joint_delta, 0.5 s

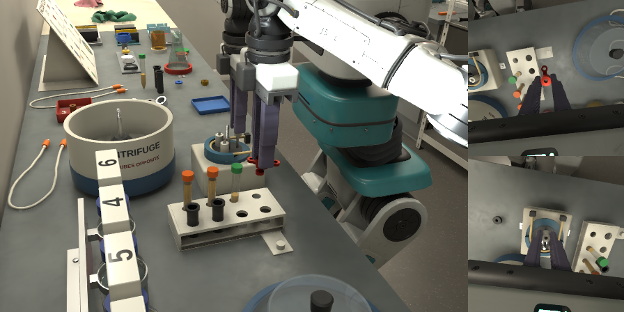R joints 106 -2 -92 98 -74 85 -86, 319 88 133, 0 0 -100, -9 100 0, 16. L joints 104 78 -79 123 107 -109 54, 333 341 194, 0 0 -100, -9 100 0, 21. Torso joints 302. Base. Camera 523 985 563, -19 -86 -48, -98 20 2

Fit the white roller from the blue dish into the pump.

R488499487506486488504492 L500500500500500500500489 B500500500
